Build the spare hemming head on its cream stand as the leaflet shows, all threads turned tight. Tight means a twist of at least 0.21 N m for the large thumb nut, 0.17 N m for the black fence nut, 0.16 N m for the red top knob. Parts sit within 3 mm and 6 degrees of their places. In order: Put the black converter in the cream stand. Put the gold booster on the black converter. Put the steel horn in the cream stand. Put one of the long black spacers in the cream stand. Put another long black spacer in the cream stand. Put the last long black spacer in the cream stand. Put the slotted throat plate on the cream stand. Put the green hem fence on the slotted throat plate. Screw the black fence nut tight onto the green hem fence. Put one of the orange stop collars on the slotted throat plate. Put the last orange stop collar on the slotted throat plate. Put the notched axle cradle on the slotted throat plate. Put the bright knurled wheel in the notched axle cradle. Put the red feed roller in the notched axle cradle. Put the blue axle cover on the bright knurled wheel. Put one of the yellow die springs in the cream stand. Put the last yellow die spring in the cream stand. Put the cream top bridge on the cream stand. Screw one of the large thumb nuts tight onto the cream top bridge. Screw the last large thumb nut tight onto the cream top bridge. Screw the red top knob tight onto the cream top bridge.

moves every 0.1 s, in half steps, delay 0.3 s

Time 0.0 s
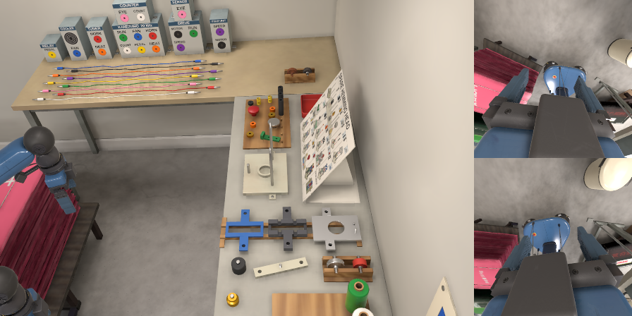C544 R358748366500600500525500403094e288704331 L353735463500600500525500403094e280699440

hold
B501500500
B503499499
B506499497
B509498496
B512497495
B515496494
B517496493
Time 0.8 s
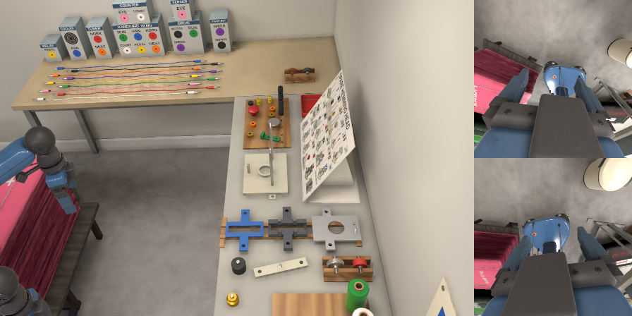C544 R359747366500600500525500403094e289704331 L355735463500600500525500403094e282699440

B520496492
B522495491
B525494490
B527494489
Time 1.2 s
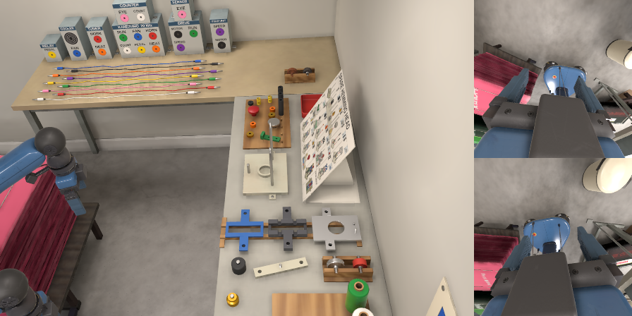C544 R366748364500600500523500403094e295704331 L363735461500600500523500403094e289699439

B529494488
B530493487
B532492487
B534492487
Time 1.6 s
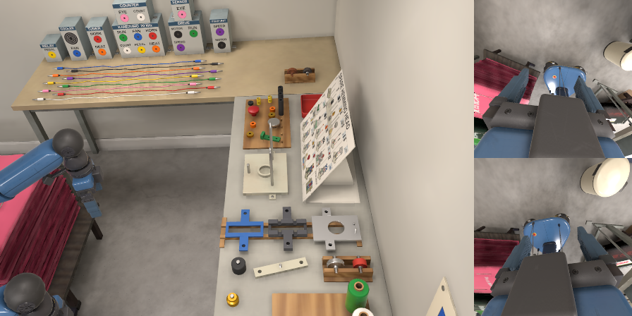C544 R378747360500600500520500402094e307704329 L378735457500600500520500402094e306699438

B536492486
B536491485
B537491484
B538491484
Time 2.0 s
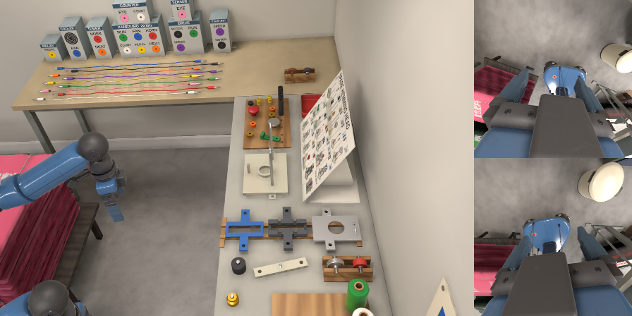C544 R390747355500600500516500401094e317704327 L394735452500600500516500401094e319699436

B538491484
B538491485
B538491485
B538491484
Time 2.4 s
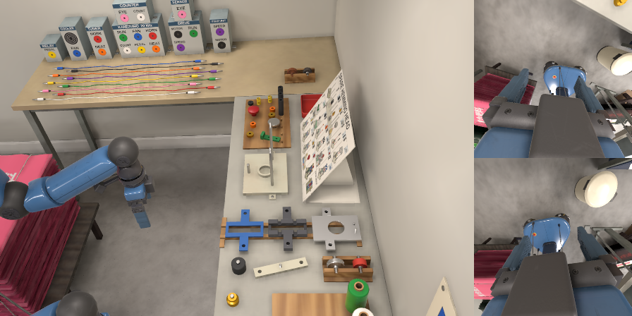C544 R406748348500600500511500401094e332704324 L415735445500600500511500401094e339699432

B537492484
B537492485
B536492486
B535492486
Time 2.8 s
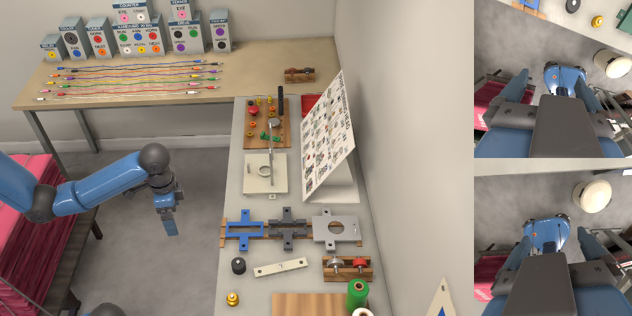C544 R422748341500600500507500400094e346704320 L435735437500600500507500400094e359699428

B533492486
B531492487
B530493488
B528494488
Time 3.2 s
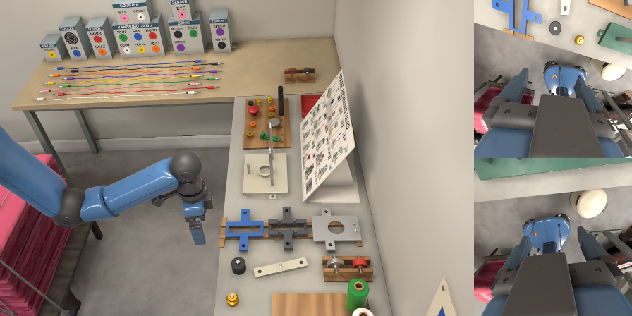C544 R437748333500600500502500400094e360704316 L455735429500600500502500400094e378699423

B526494489
B524494490
B521495492
B519496492
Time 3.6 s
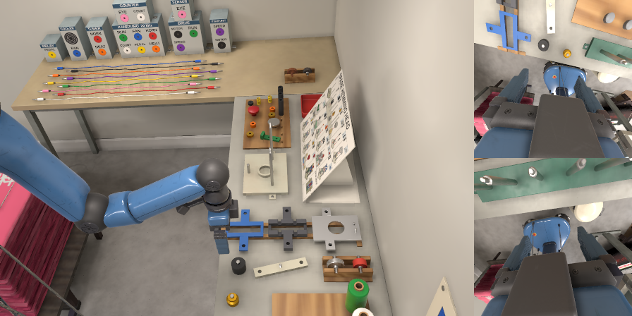C544 R449748326500600500498500400094e372704311 L470735420500600500498500400094e394699418

B516497493
B513497495
B510498496
B508498497
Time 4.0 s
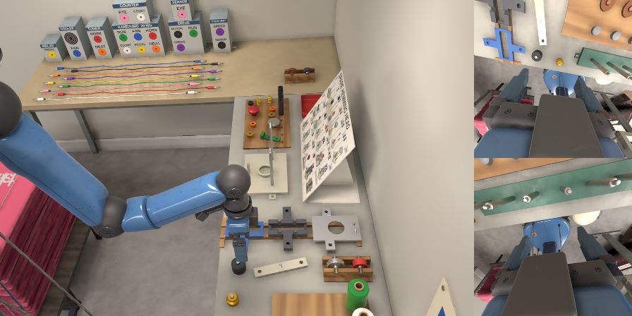C544 R458748320500600500495500400094e380704308 L482735414500600500495500400094e405699414

B505499498
hold
B501503500
B502509500
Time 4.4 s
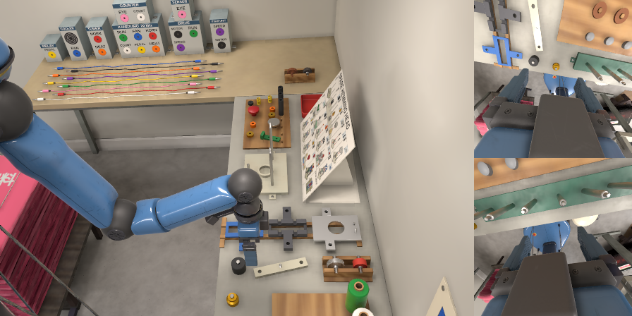C544 R462748318500600500494500400094e384704306 L487735411500600500494500400094e410699412

B503516500
B504522500
B506527500
B508533500
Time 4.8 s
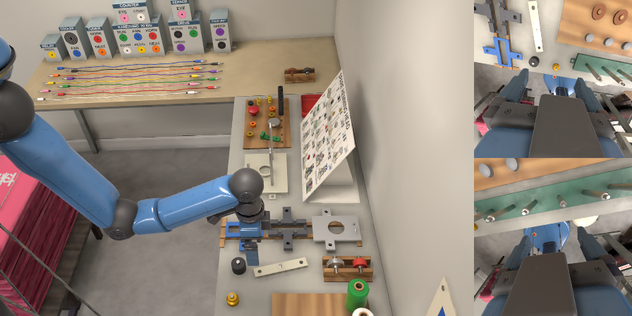C544 R462748318500600500494500400094e385704308 L488735412500600500494500400094e411699413

B509539500
B509544500
B510548499
B511553499
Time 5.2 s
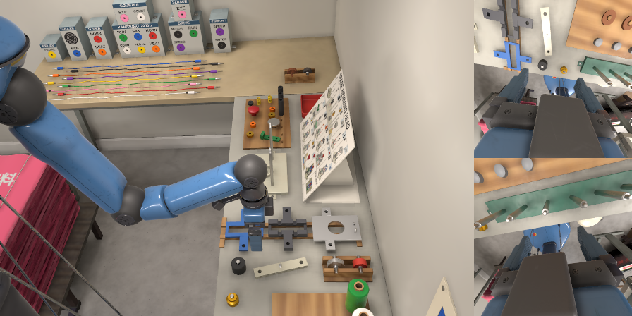C544 R466748330500600500494500400094e388704319 L491735424500600500494500400094e414699425

B512557500
B512561500
B513563500
B514566500
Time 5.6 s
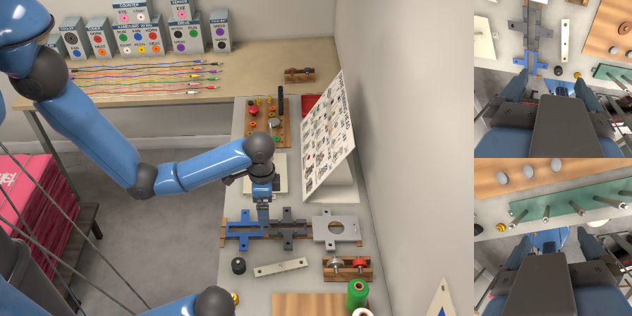C544 R471748351500600500494500400094e394704340 L497735444500600500494500400094e420699445

B515568500
B515569500
B514569500
B514570500
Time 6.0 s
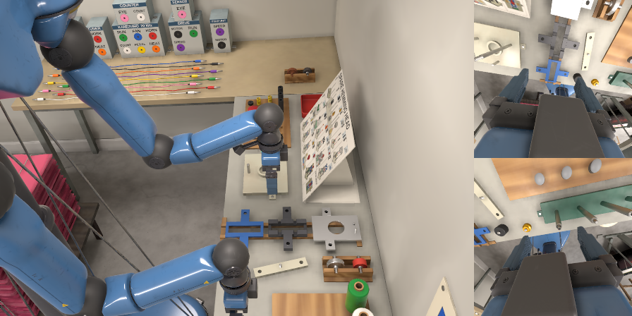C544 R479748378500600500494500400094e401704367 L504735472500600500494500400094e428699473

B515570500
B515570500
B514568499
B514566499
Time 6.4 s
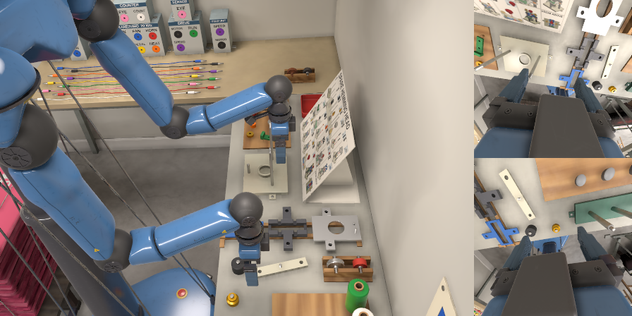C544 R487748409500600500494500400094e409704398 L513735502500600500494500400094e436699503

B514563500
B513560500
B511556500
B511552500
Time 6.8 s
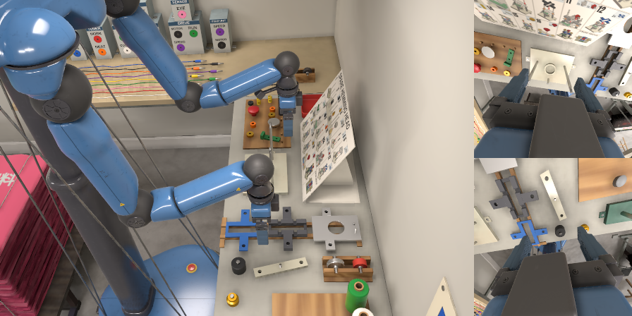C544 R495748439500600500494500400094e418704427 L521735532500600500494500400094e444699533

B510548500
B509543500
B508538500
B507533500
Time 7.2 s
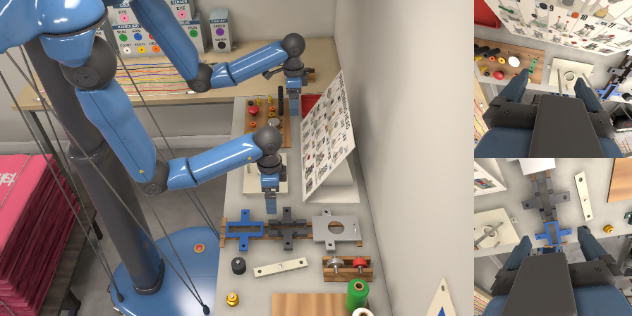C544 R502748464500600500494500400094e424704452 L528735557500600500494500400094e451699558

B506527500
B504521500
B503515500
B502509500
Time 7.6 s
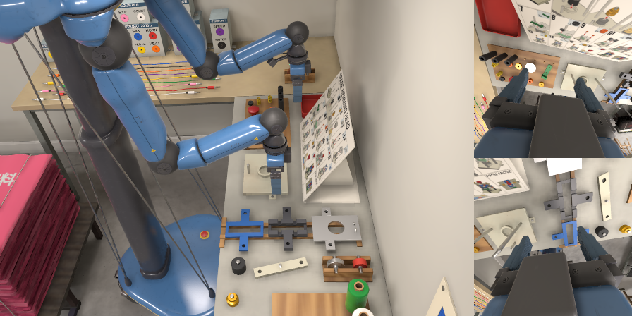C544 R507748481500600500494500400094e429704469 L533735574500600500494500400094e456699575

hold
hold
R489510478500516498464 L494512502499496484470
R476522461500536496500 L490526510499490468500
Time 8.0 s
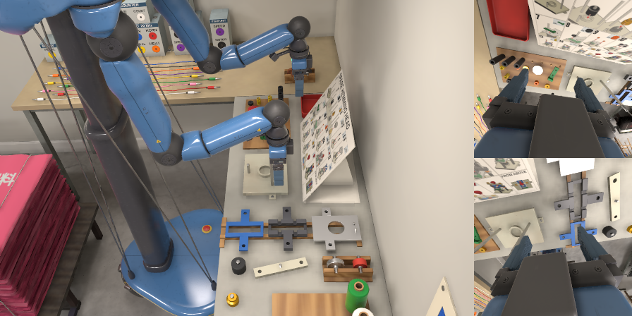C544 R509748488500600500494500400094e431704476 L534735581500600500494500400094e458699582

R462530446500552496500 L487530517501488466500
R455534436498562494500 L489522515501490470500
R455538430496568494500 L494512508499496482500
R457540428496568494500
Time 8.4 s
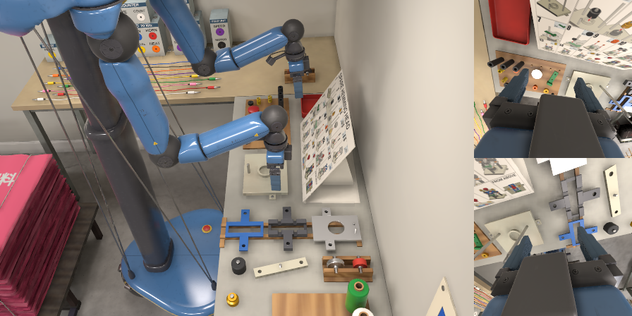C544 R507750483501600500481500402087e427705475 L534738582512599500497500400087e450702582

R457542426496568494500 L502502500500500498500
R457542426494568496500
R455540428494568498500
R453538428494566498500
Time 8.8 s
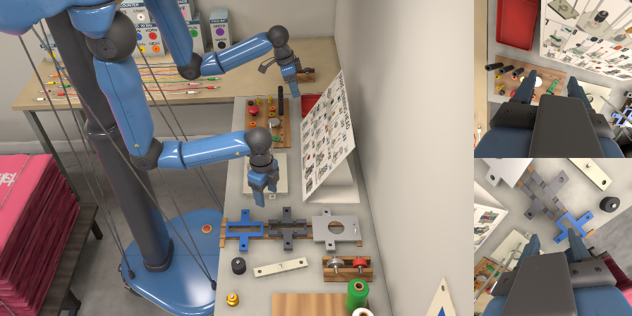C544 R497758468505600497436500423058e415705475 L532741584526597500501500400064e440704582

R451538428492566498500
R451540428492568498500
R453540430492568500500
R455538432492564500500
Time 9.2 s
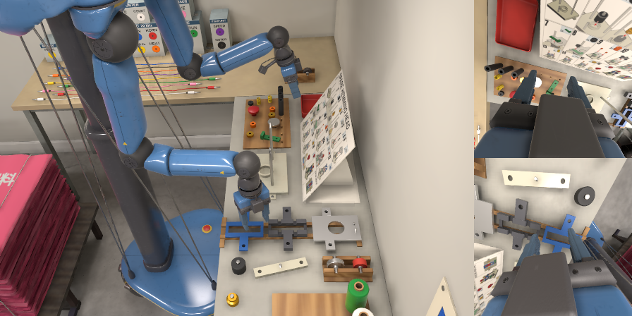C544 R487767452503600491406500465058e408705477 L532741584526597500501500400064e440704582

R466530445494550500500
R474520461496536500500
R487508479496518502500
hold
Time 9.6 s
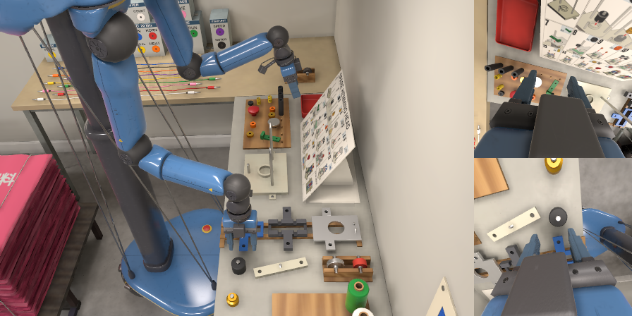C544 R476776437498599485401500515058e407705480 L532741584526597500501500400064e440704582

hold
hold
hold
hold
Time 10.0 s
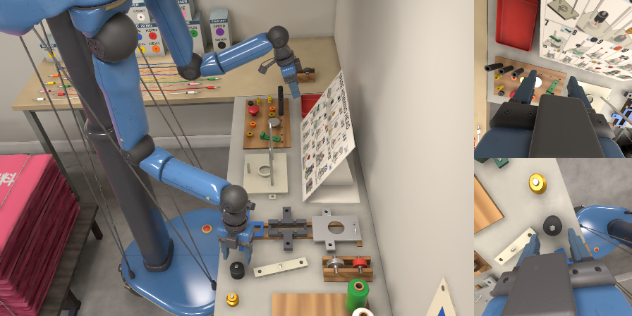C544 R473779431494599484405500532058e408705480 L532741584526597500501500400064e440704582

R495500484
R491500468
R486500455
R484500447
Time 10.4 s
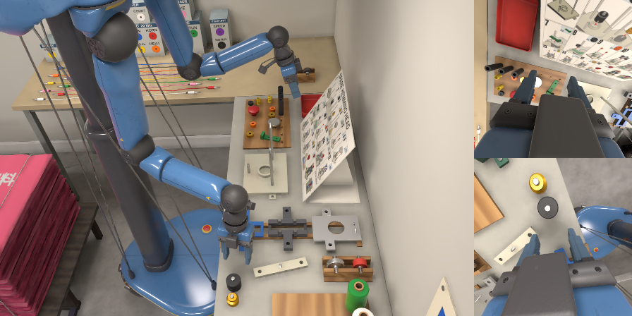C544 R473779431494598484405500531058e408705480 L532741584526597500501500400064e440704582

R486498455
R491498468
R495500484
hold
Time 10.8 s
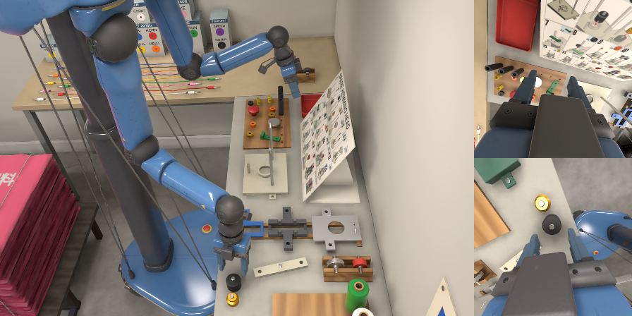C544 R470779421494599484405500531058e411705480 L532741584526597500501500400064e440704582

hold
R500498500500502498500
hold
R500508500500500500500
R500522502
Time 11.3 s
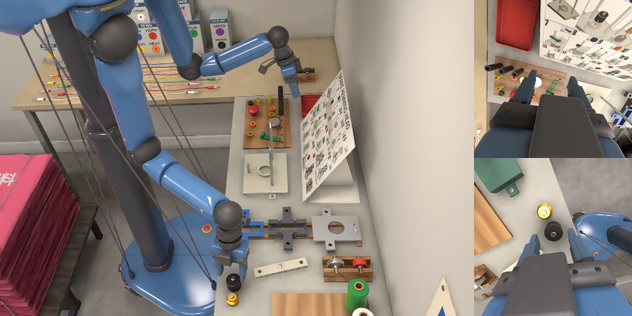C544 R469779418494598484405500531058e413705479 L532741584526597500501500400064e440704582

R500532502
R500538500
R500536500
R500528500
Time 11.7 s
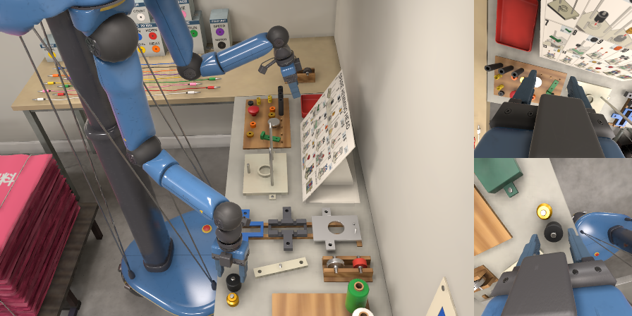C544 R469781418495599484405500532058e413705479 L532741584526597500501500400064e440704582

R500518500
hold
hold
hold
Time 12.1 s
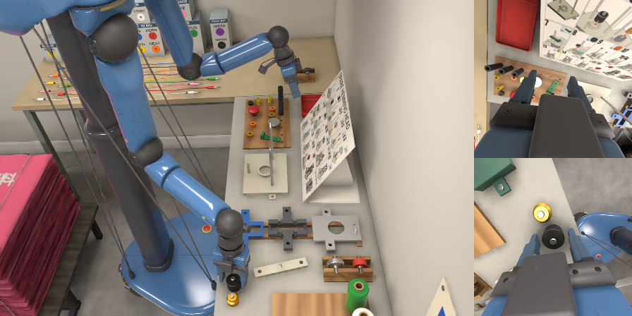C544 R469789418494599484405500532058e415705477 L532741584526597500501500400064e440704582

hold
R500500500500500500474
hold
hold
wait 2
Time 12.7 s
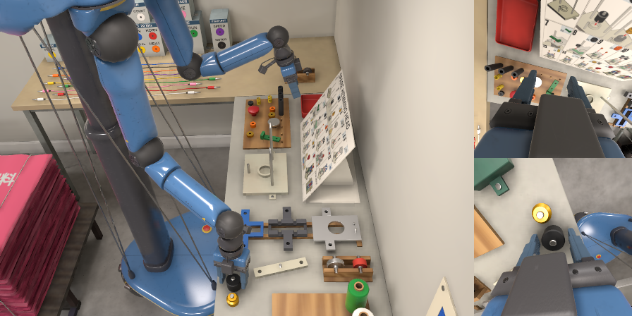C544 R469790418495599484405500532058e415705477 L532741584526597500501500400064e440704582

hold
R500496500
R500482500
R500466504500498500500
R499460524500492500500
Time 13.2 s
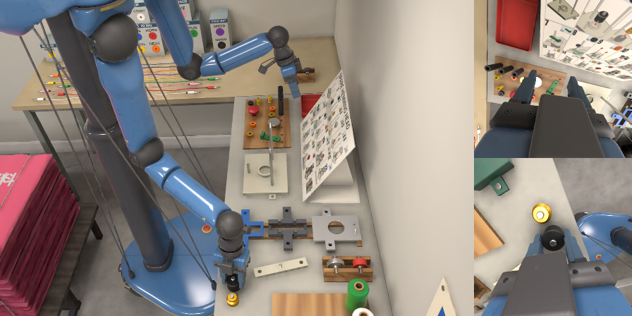C544 R469790418495599484405500532043e415705477 L532741584526597500501500400064e440704582

R496460550500488500500
R495460574500482500500
R496460588500478500500
R496460594500476500500
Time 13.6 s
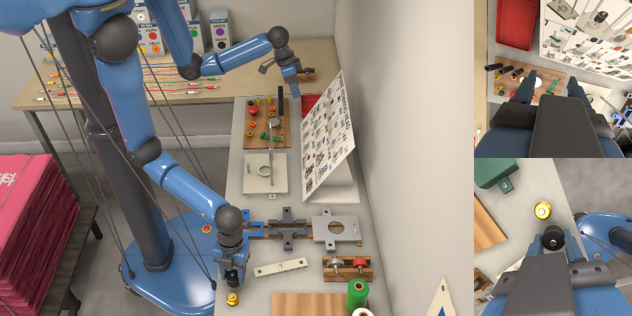C544 R469784420495599484404500529043e413705479 L532741584526597500501500400064e440704582

R496460596500476500500
R496462596502478500500
R496464596502478500500
R500466598502476500500
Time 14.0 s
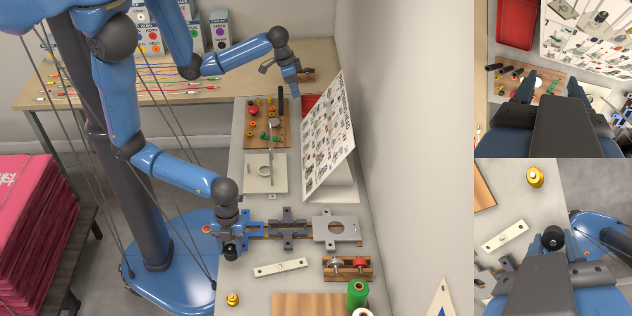C544 R468775438497598482401500514043e399703484 L532741584526597500501500400064e440704582

R506470600502474500500
R514474601502474500500
R522478601500476500500
R530486599500476500500
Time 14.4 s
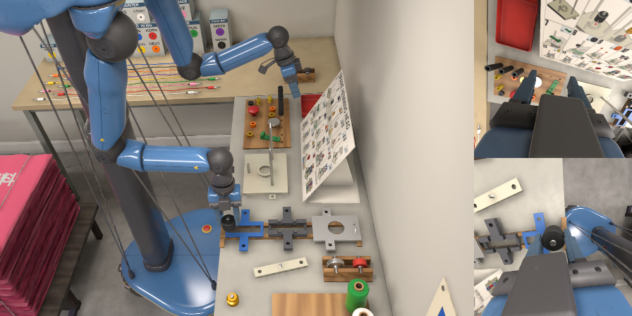C544 R468767459501598482400500497043e388700477 L532741584526597500501500400064e440704582

R538492598502474500500
R546496596502474500500
R552500596502474500500
R554502594502476500500
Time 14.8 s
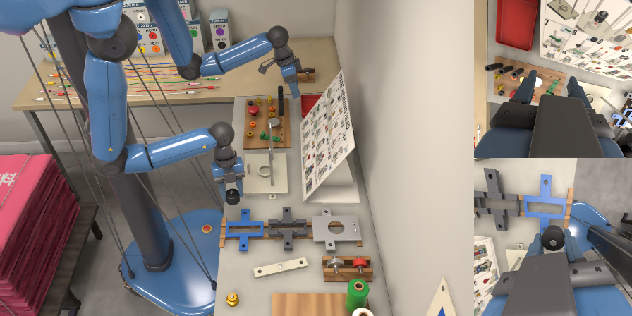C544 R472763481504598482403500478043e394702466 L532741584526597500501500400064e440704582

R556502592500476500500
R556504592500476500500
R554508592502474500500
R552516588502474500500
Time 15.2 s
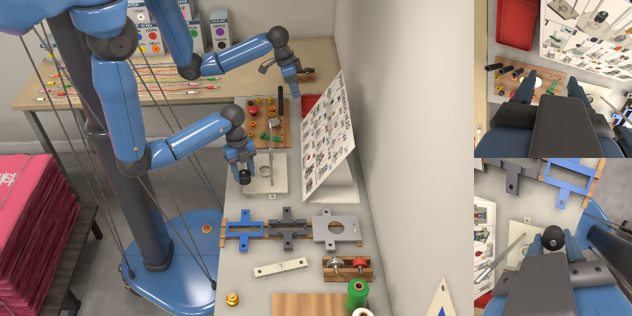C544 R482763502507598484409500459043e410705469 L532741584526597500501500400064e440704582

R548528580500476500500
R532544555500482500500
R517554527502488500500
R506554510502492500500
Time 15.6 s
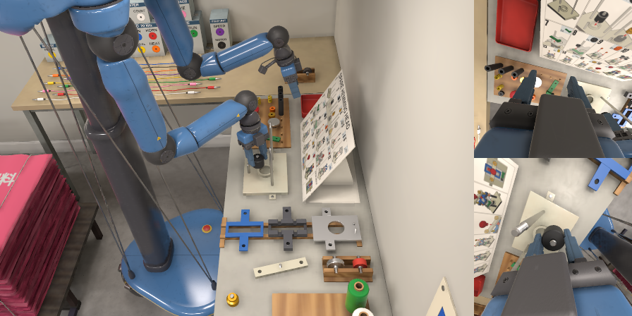C544 R494766521510598485418500443043e426705480 L532741584526597500501500400064e440704582

R500546500
R498526498
hold
hold
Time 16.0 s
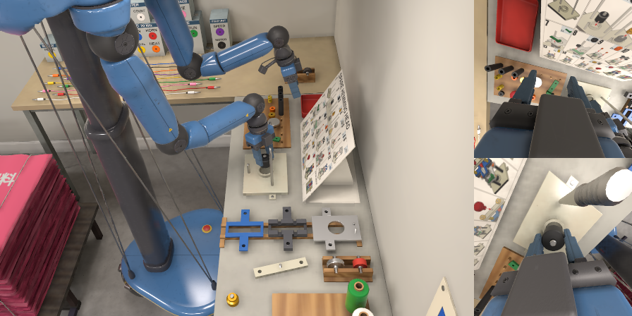C544 R499777530511598487425499434043e433703487 L532741584526597500501500400064e440704582

R500498500
hold
R500502500
R500508500500498498500
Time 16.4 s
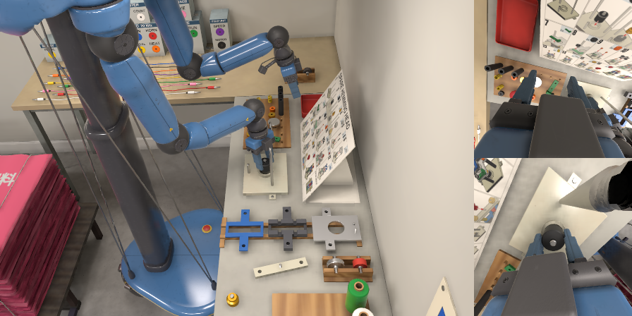C544 R499780529511599487425500434043e433703487 L532741584526597500501500400064e440704582

R498514500
R498516500500500500500
R500514502
R500514500
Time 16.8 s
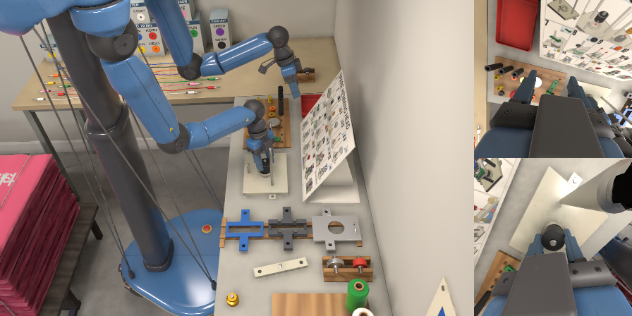C544 R499781529512598487425500434043e433703487 L532741584526597500501500400064e440704582

R498512500
hold
hold
hold
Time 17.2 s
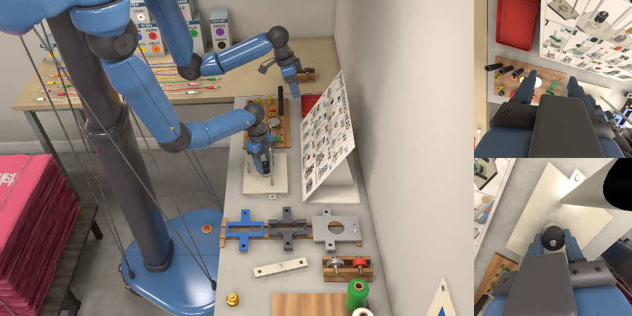C544 R499785529512598487425500434043e434703488 L532741584526597500501500400064e440704582

R500500500500500500510
R500500500500500500509
hold
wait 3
R498488500
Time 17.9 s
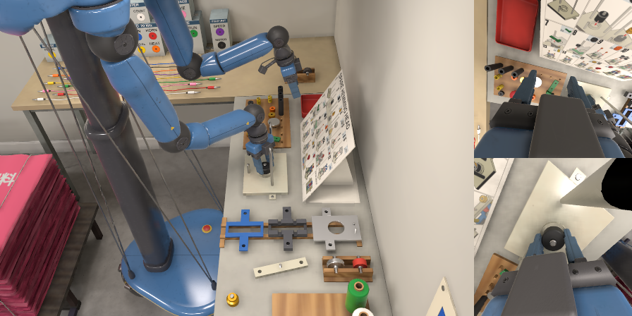C544 R499786530512598487425500434043e434703488 L532741584526597500501500400064e440704582

R496466502
R496444504500498500500
R498428502500496500500
R498414500500494500500
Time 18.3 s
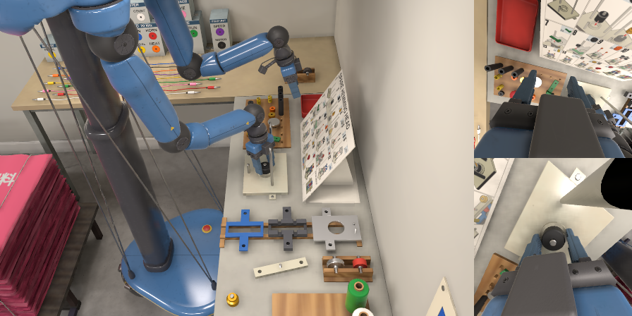C544 R499785530512598487425500434052e434703488 L532741584526597500501500400064e440704582

R498402500500494500500
R498396492498492500500
R495398478498490502500
R490408458500486502500
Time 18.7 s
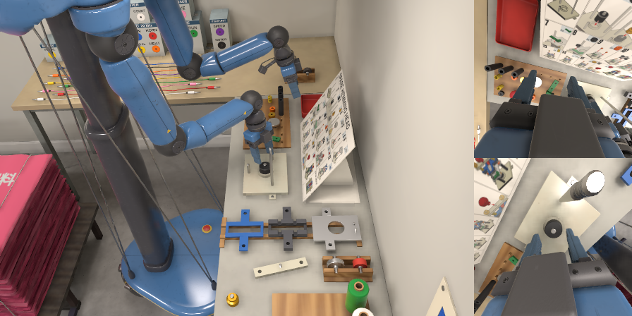C544 R498770530513598488427501432052e431704485 L532741584526597500501500400064e440704582

R485424437500482500500
R482444417498480500500
R478466405498480500500
R476480399498480500500
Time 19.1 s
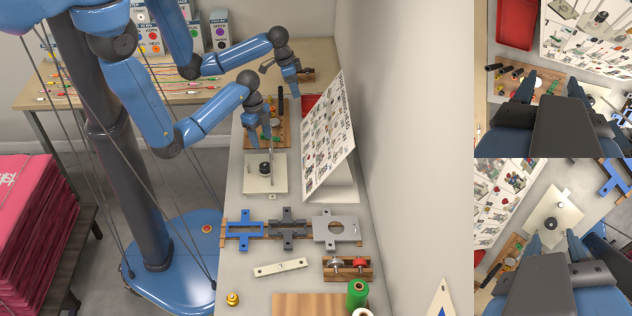C544 R497748525513599489433501426052e428704482 L532741584526597500501500400064e440704582

R475490397498480500500
R475494397498480500500
R475494395498480500500
R475492395498480500500
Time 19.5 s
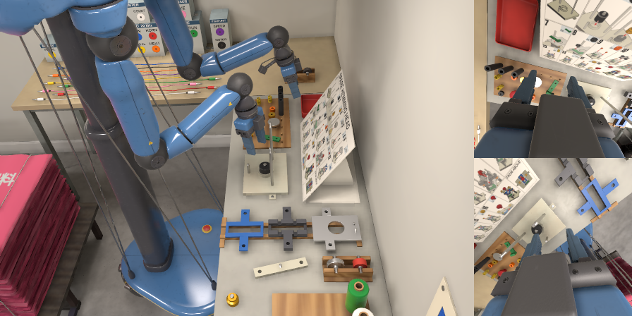C544 R493739506515598491445501417052e417705474 L532741584526597500501500400064e440704582

R475494397498480500500
R475494395498480500500
R475494395498480500500
R475494397498482500500
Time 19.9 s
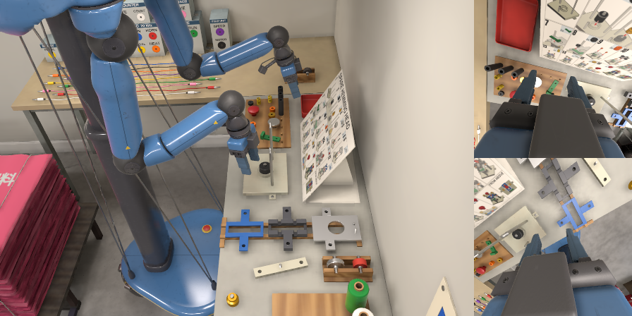C544 R487737483516598493458501409052e403704471 L532741584526597500501500400064e440704582

R475494397498482500500
R475494395498480500500
R477494393498480500500
R475494393498480500500
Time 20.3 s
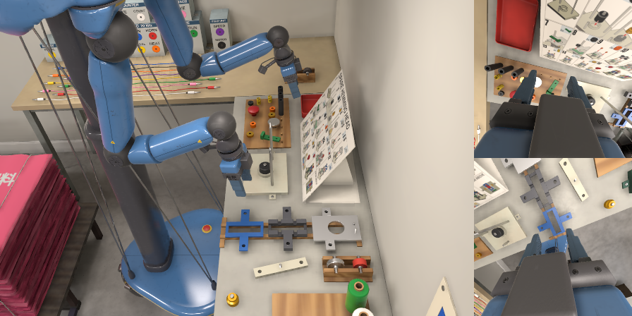C544 R482736461517598496472501404052e397703479 L532741584526597500501500400064e440704582

R475494395498480500500
R475498395498480502500
R475504395498480502500
R476522401498480500500
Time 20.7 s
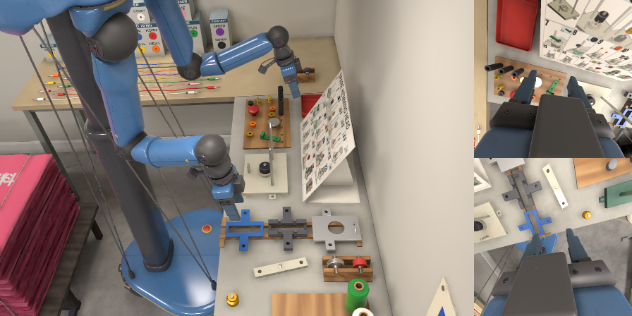C544 R476734438518598498487501401052e405704484 L532741584526597500501500400064e440704582

R478546411498480500500
R483570431500482500500
R490590454500486500500
R495602476498488500500
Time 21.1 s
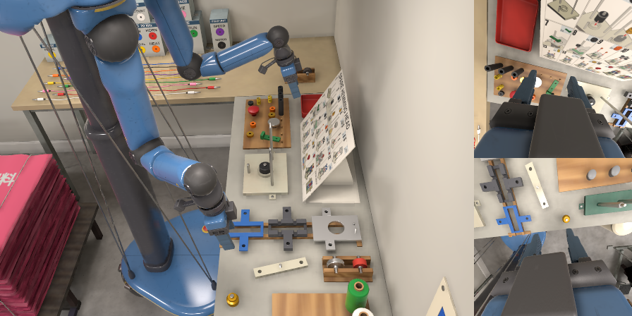C544 R471736417518598501502500400052e416705477 L532741584526597500501500400064e440704582

R498606490498490500500
R498608498498494502500
R500608500498494500500
R500592500498494500500
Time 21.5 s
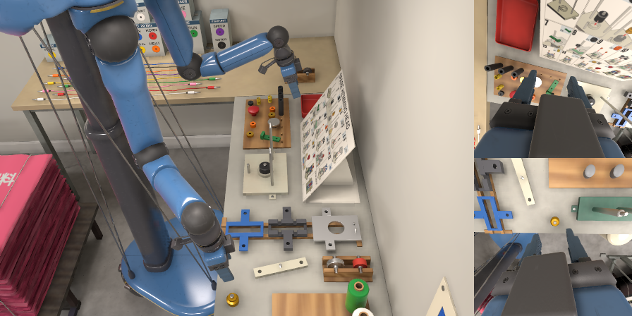C544 R469754406518598503514501401052e419705473 L532741584526597500501500400064e440704582

R498568500498496500500
R500542500
R500518500
hold
